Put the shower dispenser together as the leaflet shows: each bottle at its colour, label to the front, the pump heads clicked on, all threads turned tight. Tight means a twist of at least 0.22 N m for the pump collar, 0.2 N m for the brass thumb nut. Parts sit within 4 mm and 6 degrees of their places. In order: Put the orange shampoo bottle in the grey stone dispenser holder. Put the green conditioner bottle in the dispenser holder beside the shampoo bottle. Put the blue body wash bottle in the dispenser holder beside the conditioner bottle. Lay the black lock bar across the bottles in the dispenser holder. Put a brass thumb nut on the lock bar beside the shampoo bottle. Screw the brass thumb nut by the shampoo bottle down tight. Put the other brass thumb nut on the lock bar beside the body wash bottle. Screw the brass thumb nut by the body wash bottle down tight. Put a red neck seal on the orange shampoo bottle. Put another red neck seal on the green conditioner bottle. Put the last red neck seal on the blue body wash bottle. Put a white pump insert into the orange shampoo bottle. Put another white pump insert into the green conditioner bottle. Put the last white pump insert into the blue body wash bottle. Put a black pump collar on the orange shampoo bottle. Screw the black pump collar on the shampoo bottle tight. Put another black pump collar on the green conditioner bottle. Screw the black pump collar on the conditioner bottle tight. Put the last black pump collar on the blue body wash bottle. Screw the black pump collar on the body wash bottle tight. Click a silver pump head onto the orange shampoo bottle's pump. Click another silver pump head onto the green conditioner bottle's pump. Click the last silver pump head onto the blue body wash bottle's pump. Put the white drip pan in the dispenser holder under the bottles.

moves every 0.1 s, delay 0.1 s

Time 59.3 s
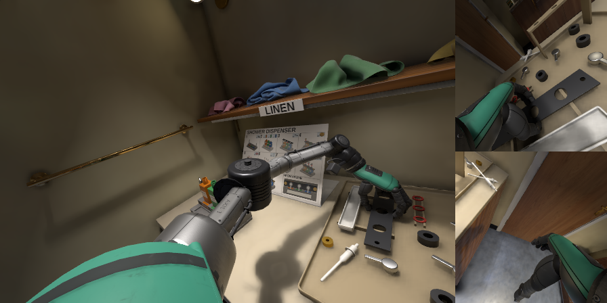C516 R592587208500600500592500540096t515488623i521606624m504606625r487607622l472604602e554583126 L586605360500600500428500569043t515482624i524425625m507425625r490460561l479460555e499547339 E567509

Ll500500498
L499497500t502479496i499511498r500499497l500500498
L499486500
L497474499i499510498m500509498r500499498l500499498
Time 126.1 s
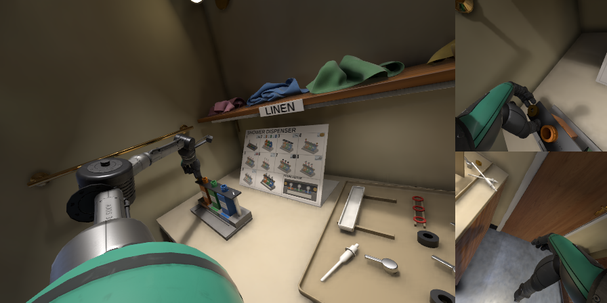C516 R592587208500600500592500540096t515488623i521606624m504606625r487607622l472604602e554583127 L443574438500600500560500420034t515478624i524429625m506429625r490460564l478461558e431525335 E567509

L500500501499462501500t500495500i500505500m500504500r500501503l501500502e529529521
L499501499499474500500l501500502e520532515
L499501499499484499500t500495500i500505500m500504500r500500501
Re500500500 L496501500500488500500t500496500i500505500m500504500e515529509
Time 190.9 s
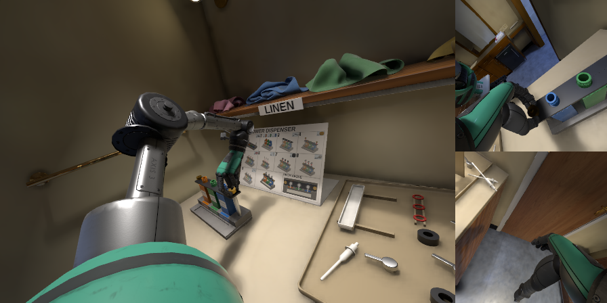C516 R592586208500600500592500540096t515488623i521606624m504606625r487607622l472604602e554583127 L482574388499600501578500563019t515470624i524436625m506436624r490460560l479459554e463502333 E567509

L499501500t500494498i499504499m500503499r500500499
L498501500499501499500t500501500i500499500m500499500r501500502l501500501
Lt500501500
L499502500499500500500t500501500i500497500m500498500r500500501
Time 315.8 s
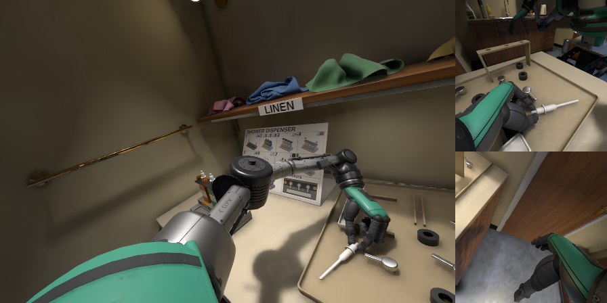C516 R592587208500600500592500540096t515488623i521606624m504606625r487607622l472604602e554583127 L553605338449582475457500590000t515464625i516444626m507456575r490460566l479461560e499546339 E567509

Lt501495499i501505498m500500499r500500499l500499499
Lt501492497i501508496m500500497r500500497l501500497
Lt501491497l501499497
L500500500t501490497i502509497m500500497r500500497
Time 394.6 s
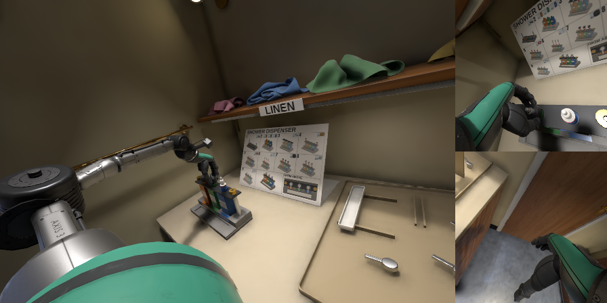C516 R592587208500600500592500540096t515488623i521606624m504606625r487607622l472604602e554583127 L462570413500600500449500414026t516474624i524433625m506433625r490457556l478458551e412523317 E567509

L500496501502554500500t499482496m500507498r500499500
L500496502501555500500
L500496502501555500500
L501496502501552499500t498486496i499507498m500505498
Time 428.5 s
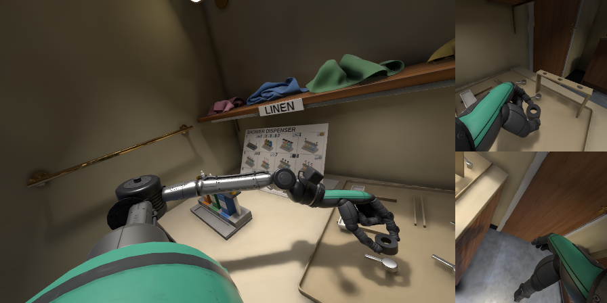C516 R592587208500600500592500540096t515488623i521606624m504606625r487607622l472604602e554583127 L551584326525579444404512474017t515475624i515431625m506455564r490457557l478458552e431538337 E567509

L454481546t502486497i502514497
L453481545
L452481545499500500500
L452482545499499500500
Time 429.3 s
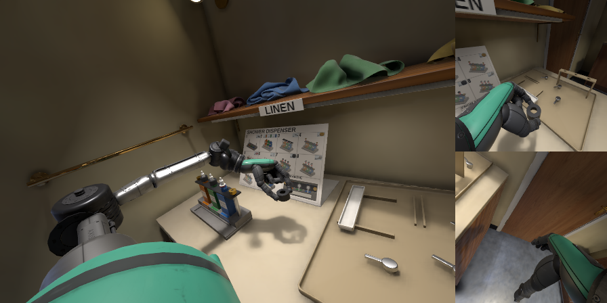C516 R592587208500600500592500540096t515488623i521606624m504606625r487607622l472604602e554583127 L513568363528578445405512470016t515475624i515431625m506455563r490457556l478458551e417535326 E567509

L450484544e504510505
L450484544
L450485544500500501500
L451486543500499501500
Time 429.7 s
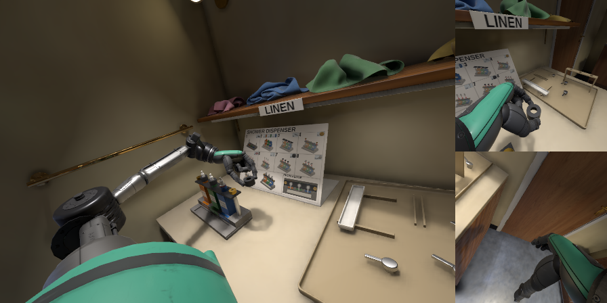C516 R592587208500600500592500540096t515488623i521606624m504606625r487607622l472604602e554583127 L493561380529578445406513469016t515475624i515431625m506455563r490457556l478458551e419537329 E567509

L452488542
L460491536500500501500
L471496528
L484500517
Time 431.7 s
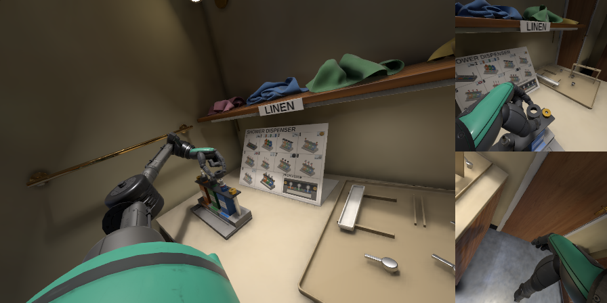C516 R592587208500600500592500540096t515488623i521606624m504606625r487607622l472604602e554583127 L473560398528579445406512468017t516475624i515431626m506455564r490458557l479458552e433540338 E567509

L500506500
L500505500
L500505499
L500506499
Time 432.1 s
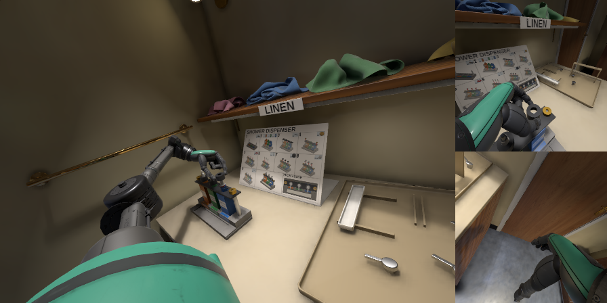C516 R592587208500600500592500540096t515488623i521606624m504606625r487607622l472604602e554583127 L473563398528579445406512468017t516475624i515431626m506455564r490458557l479458552e433540338 E567509

L499506500
L500505500
L500506500
L500506500
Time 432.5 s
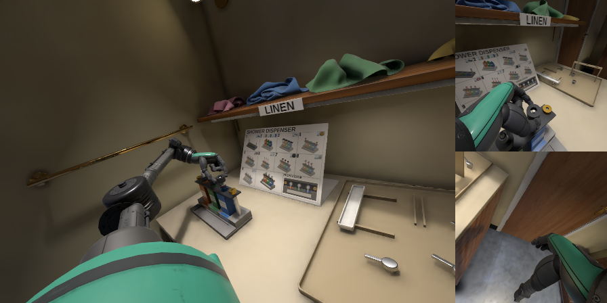C516 R592587208500600500592500540096t515488623i521606624m504606625r487607622l472604602e554583127 L473565398528579445406512468017t516475624i515431626m506455564r490458557l479458552e432540338 E567509

L500506500
L500506500
L500506500
L500505500
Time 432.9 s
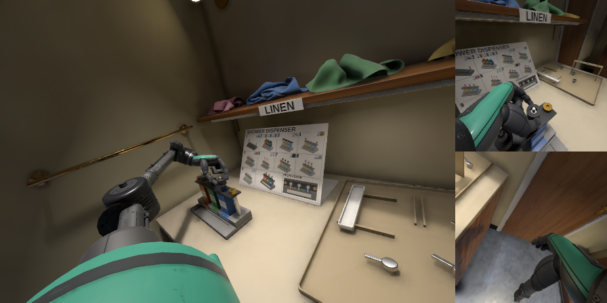C516 R592587208500600500592500540096t515488623i521606624m504606625r487607622l472604602e554583127 L473568398528579445406512468017t516475624i515431626m506455564r490458557l479458552e432540338 E567509

L500505500
L500506500t499494499r500500501l500501501
L500500500t498492499i502509498
L500498500t498492498i502510497m500500499r500500499l500500499
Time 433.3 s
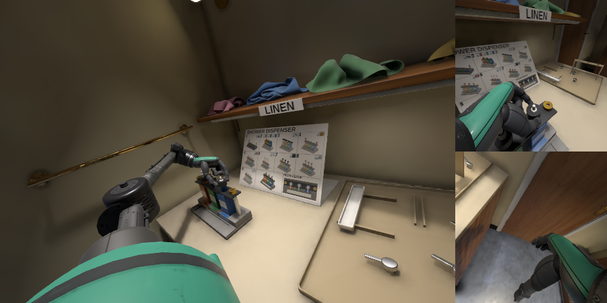C516 R592587208500600500592500540096t515488623i521606624m504606625r487607622l472604602e554583127 L473569399528579445406512468017t517475624i515430626m506455565r490458558l478459552e432540338 E567509

hold
Lt500491498i501509498r500499498l500499499
Lm500500499
hold
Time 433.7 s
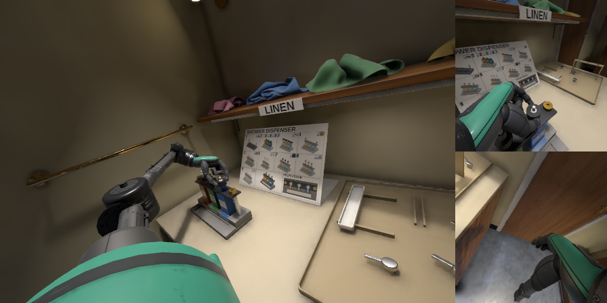C516 R592587208500600500592500540096t515488623i521606624m504606625r487607622l472604602e554583127 L473569398528579445406511468017t515475624i516431625m506455564r490457556l478458551e432540338 E567509

Lt500493499i501507499
Lt500495499i500505499
Lt500498500i500502500
Lt500501500i500500499
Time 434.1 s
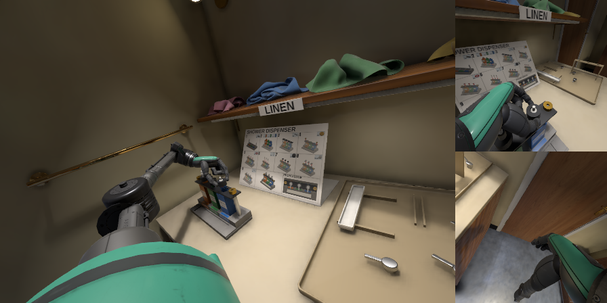C516 R592587208500600500592500540096t515488623i521606624m504606625r487607622l472604602e554583127 L473569398528579445406512468018t515476624i515431625m506455563r490457556l478458551e432540338 E567509

Lt500501500i500499500
Lt500502500i500499500
Lt500502500i500498500
Lt500503500i500497500
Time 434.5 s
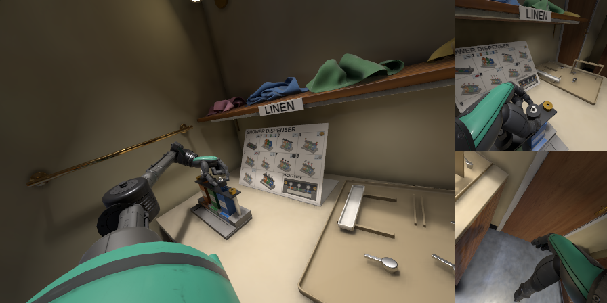C516 R592587208500600500592500540096t515488623i521606624m504606625r487607622l472604602e554583127 L473569398528579445406512468020t515477624i515429625m506455563r490457556l478458551e432540338 E567509

Lt500503500i500498500m500500502r500501501l500501501
Lm500501505r500502503l501502503
Li500499500m500500506r500503504l500501503
Lm500500506r500501506l501501505
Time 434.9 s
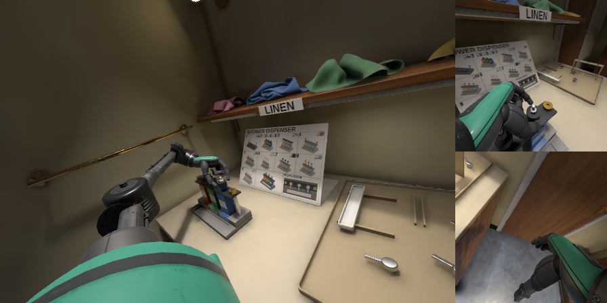C516 R592587208500600500592500540096t515488623i521606624m504606625r487607622l472604602e554583127 L473569398528579445406512468024t515480624i515427625m506456567r490459559l478460554e432540338 E567509

Lm500500505r500501505
Lm500501505r500500504l500500503
Ll500500502
Lr500500502l500500502
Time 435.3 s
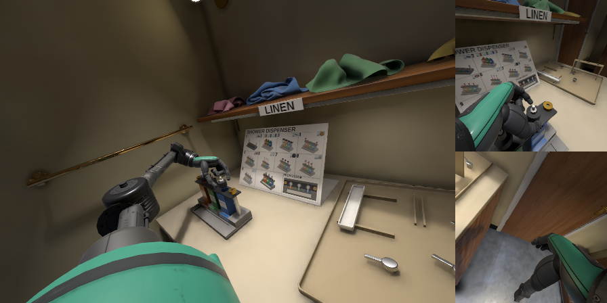C516 R592587208500600500592500540096t515488623i521606624m504606625r487607622l472604602e554583127 L473569398528579445406512468024t515481624i515426625m506457574r490460565l478460558e432540338 E567509

hold
L500496500
L499488500
L499482500
L500482499
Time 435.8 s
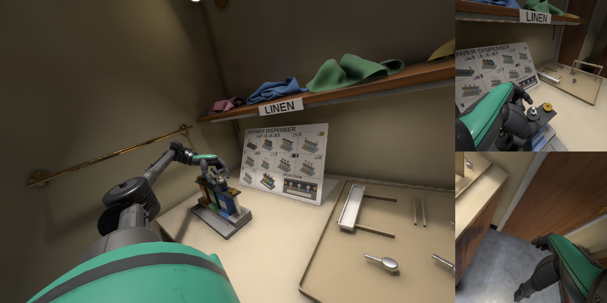C516 R592587208500600500592500540096t515488623i521606624m504606625r487607622l472604602e554583127 L473564399528579445406512468024t515481624i515426625m506457574r490460566l478460559e432540338 E567509

L500486499
L500492500
hold
hold
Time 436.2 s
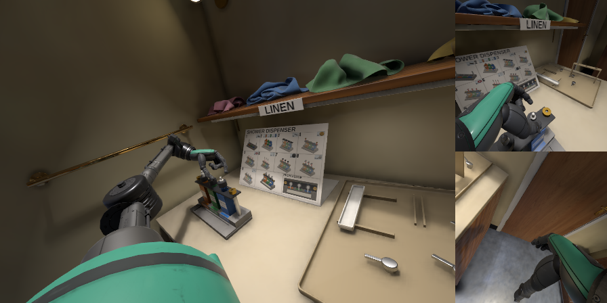C516 R592587208500600500592500540096t515488623i521606624m504606625r487607622l472604602e554583127 L473561398528579445406512468024t515481624i515426625m506457574r490460566l478460559e433540338 E567509

hold
Li500499500
Lt500506501i501493501m499500508
Lt500516501i502486502m499492528
Lt500525500i505475500m499465546
Lt500525498i505480499m501443540
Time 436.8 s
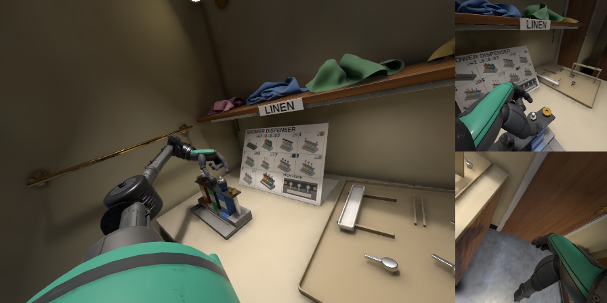C516 R592587208500600500592500540096t515488623i521606624m504606625r487607622l472604602e554583127 L473562398528579445406512468052t515496626i518409627m505448605r490460566l478460559e433540338 E567509

Lt500516497i503487498m501446520
Li504493498m501472503
Lm500489499
Lm500496500
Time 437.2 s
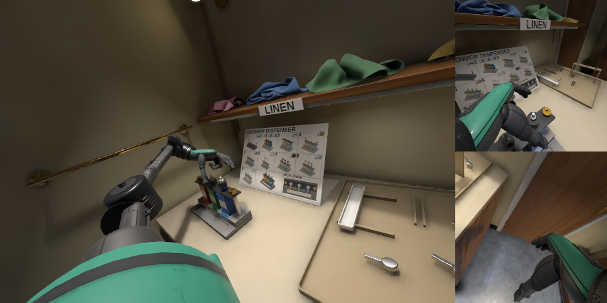C516 R592587208500600500592500540096t515488623i521606624m504606625r487607622l472604602e554583127 L473562398528579445406512468096t515512623i523395625m506396625r490460566l478460559e433540338 E567509

hold
L499499500t500493501i500503501m500504500
L498492501500497500500t500487501i500508501m500510500
L497484503501493501500t500484501i500512501m500512500
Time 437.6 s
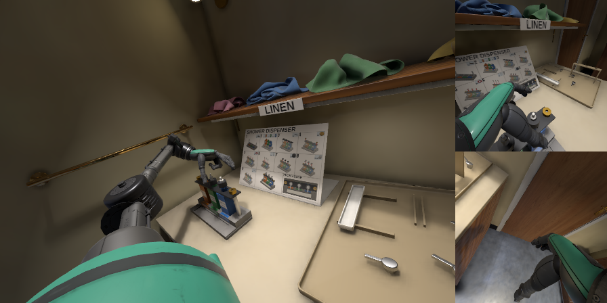C516 R592587208500600500592500540096t515488623i521606624m504606625r487607622l472604602e554583127 L473561399529579445406512467091t515505624i523399626m506399625r490460566l478460559e433539338 E567509

L495480502504484503500t500487500m500512500
L494482498505475504500t500487500i500505498m500512500
L493487491506469505500t500486500i500507499m500512500
L493493486505465506500t500492500i500511500m500512500
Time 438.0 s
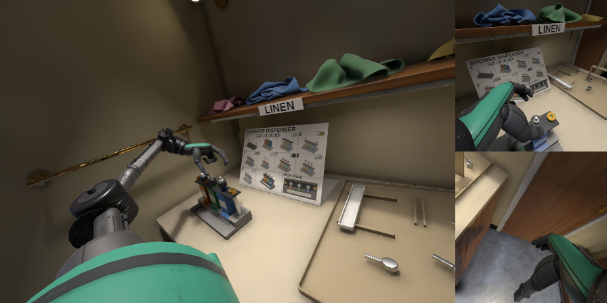C516 R592587208500600500592500540096t515488623i521606624m504606625r487607622l472604602e554583127 L471554399538584461420510441060t515487624i523410625m506414625r490460566l478460559e417534326 E567509

L495498484505464507500t500495500i500512500m500510500
L496501484504463508500t500498500i500511500m500505500
L498502484503464508500t500498500i500505500m500503500e479474449
L498502485502464509500t500501500i500501500e488476458
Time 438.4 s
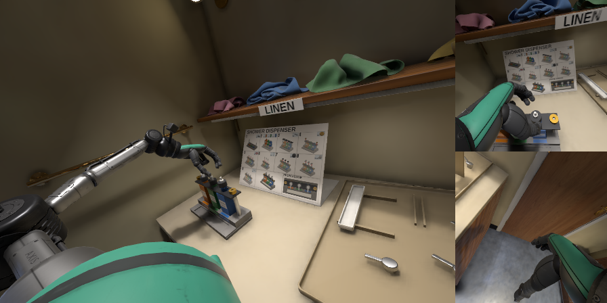C516 R592587208500600500592500540096t515488623i521606624m504606625r487607622l472604602e554583127 L469554394542590487457507410044t515482624i523424626m506423625r490460566l478460559e403524303 E567509

L501500487501464509500t500495499i500502499m500504499r500500499e497475469
L503498490500464509500t500501500i500501500m501500500r500500501e503477483
L506495495499464509500t500495500i500504500m500502500r500500499e508483502
L507494502498464509500t500501501i500500501m500499501r500500501e512489520
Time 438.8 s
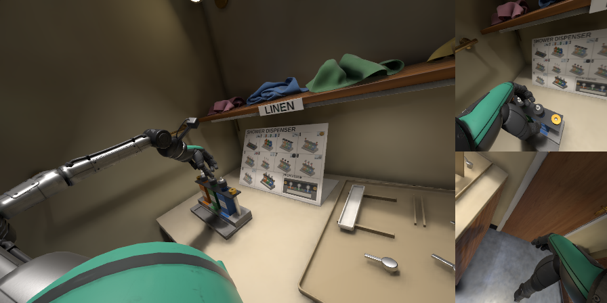C516 R592587208500600500592500540096t515488623i521606624m504606625r487607622l472604602e554583127 L470553391531595507504506400041t515481624i523425625m507425625r490460566l478460559e403516296 E567509

L507495507496464509500e518496536
L507498509495463508500t500502500i500499500e524498545
L507502509494463507500e531494546
L505506509493463507500
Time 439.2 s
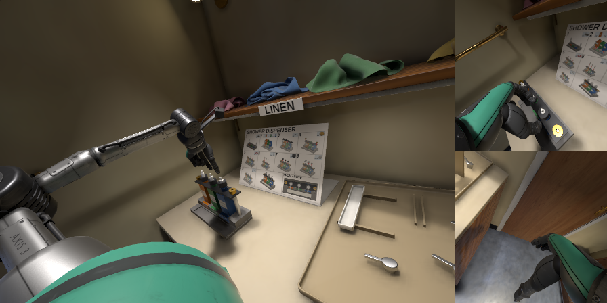C516 R592587208500600500592500540096t515488623i521606624m504606625r487607622l472604602e554583127 L472552394516598514552504414041t515481624i523425626m506425626r490460566l478460559e412513311 E567509

L503511508491464506500
L502513508490464505500e542496538
L501515507490465504500e543491530
L500515506491468504500e543485521
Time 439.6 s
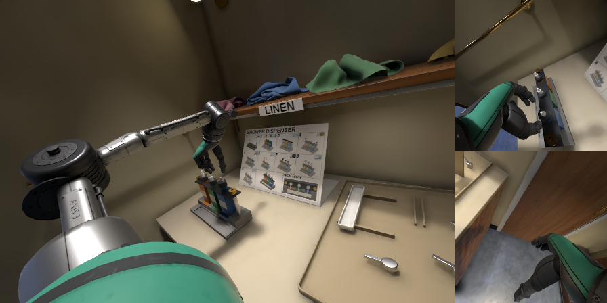C516 R592587208500600500592500540096t515488623i521606624m504606625r487607622l472604602e554583127 L473557397503600507586501450041t515481624i523425626m506425626r490460566l478460559e428510325 E567509

L500513505493474502500e537485513
L500510504495481501500e529489509
L500506502497490500500e516494504
L499502501499496500500
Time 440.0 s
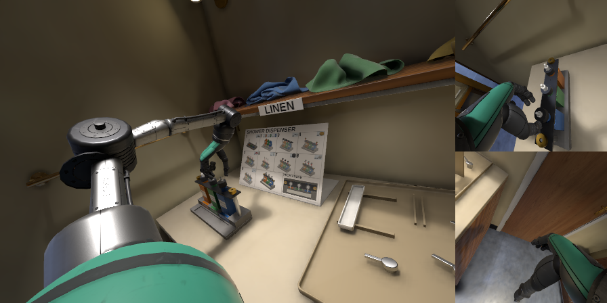C516 R592587208500600500592500540096t515488623i521606624m504606625r487607622l472604602e554583127 L473561398500600500597500476041t515481624i523425626m506425626r490460566l478460559e440505329 E567509

hold
hold
hold
L501508500e503497499
L502516500500501500500e505495499
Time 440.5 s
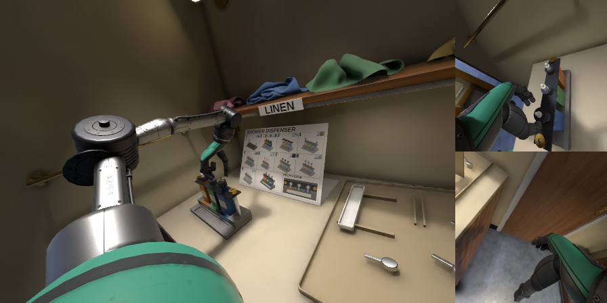C516 R592587208500600500592500540096t515488623i521606624m504606625r487607622l472604602e554583127 L473561398500600500597500477041t515481624i523425626m506425626r490460566l478460559e441505329 E567509

L502519500e505497500
L500515500
L500509500
hold
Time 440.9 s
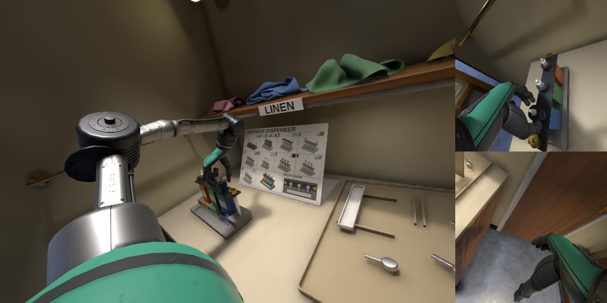C516 R592587208500600500592500540096t515488623i521606624m504606625r487607622l472604602e554583127 L473568398500600500597500476041t515481624i523425626m506425626r490460566l478460559e442505330 E567509

hold
Lt500497500i500503500m500503500
Lt500491500i500509500m500506500
Lt500490500i500505500
Lt500496500i500506500m500506500
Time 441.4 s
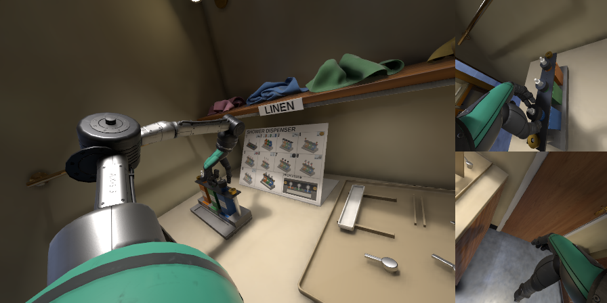C516 R592587208500600500592500540096t515488623i521606624m504606625r487607622l472604602e554583127 L473568398500600500597500476030t515476625i523431626m506430626r490460566l478460559e442505330 E567509

Lt500500499i500502500m500503500
Lt500494498i500504499m500503498r500500499
Lt501486496i499506498m500505497r500500497l501500498
Lt502481495i499508497m500507497
Li499507498r500500497l501500497
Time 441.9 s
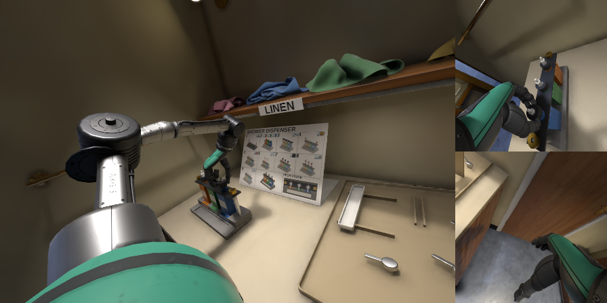C516 R592587208500600500592500540096t515488623i521606624m504606625r487607622l472604602e554583127 L473568398500600500597500476027t515475624i524433625m506432625r490460564l479460558e442505330 E567509

L499499500t501483496r500500497
Lr500500497l500500498
Lr500500497l500500498
Lr500500497l500500498
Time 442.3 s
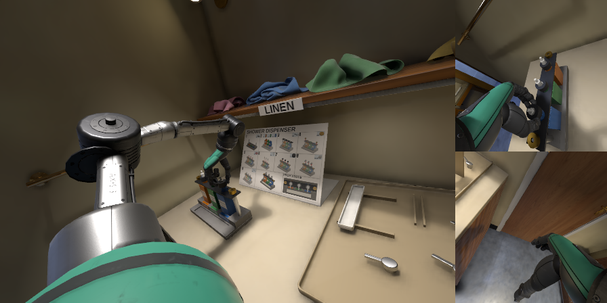C516 R592587208500600500592500540096t515488623i521606624m504606625r487607622l472604602e554583127 L473568398500600500597500476027t515474624i524433625m506432625r491460560l479460555e442505330 E567509

hold
L499499500501512500500r500499497l500499498
L499499500501535500500
L499499500501553500500
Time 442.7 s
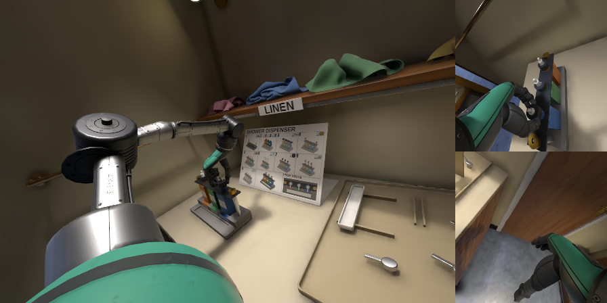C516 R592587208500600500592500540096t515488623i521606624m504606625r487607622l472604602e554583127 L473568398500600500590500457027t515475624i523433625m506432625r491459557l479459552e437504327 E567509

L499499500501559500500r499499499l500499499e459494467
L500499500501560499500
L500499500501560499500
L500498500501559499500i499508498r500498499l500500499
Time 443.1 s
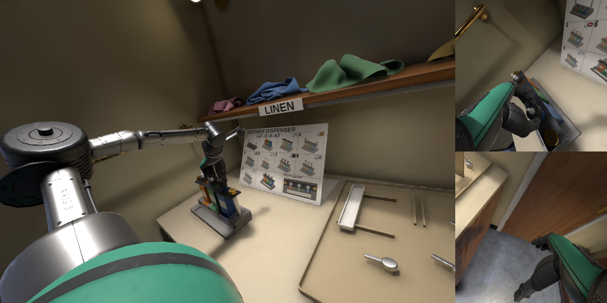C516 R592587208500600500592500540096t515488623i521606624m504606625r487607622l472604602e554583127 L473569398500600499529499404026t516474624i524433625m506432625r490459557l478458552e421504315 E567509

L500498500501556500500
L500498501501553499500
L500497501501552499500
L500497501501551499500
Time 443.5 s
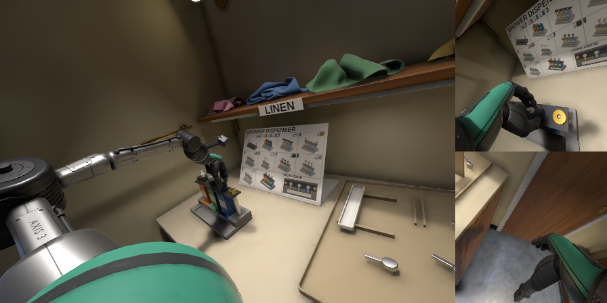C516 R592587208500600500592500540096t515488623i521606624m504606625r487607622l472604602e554583127 L473569398499600499456499410026t516474624i524433625m506432625r490457556l478458551e410517311 E567509

L500497501501553499500
L500496501501555499500
L500496501501558499500
L500496501501560499500
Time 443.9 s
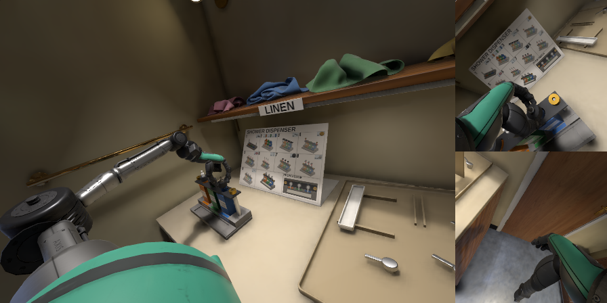C516 R592587208500600500592500540096t515488623i521606624m504606625r487607622l472604602e554583127 L473569398499600500407499464026t517474624i524433625m506432625r490457556l478458551e411532320 E567509

L500496501500561499500
L500496501500560499500t498486496i499508498m500506498
L501497500500546498500t499494499i499504499m500503499
L501497500500526499500t500501500i500501500m500501500
